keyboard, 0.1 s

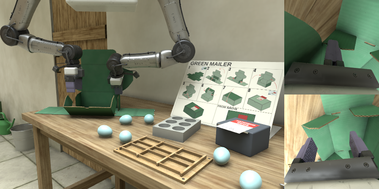R -329 159 1030, 0 100 1, 10 -1 100, 78. L -124 190 1119, 3 90 43, -8 43 -90, 0. Base. Camera 291, 0 18 98, 100 0 0

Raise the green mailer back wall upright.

R> a6 f7 s3
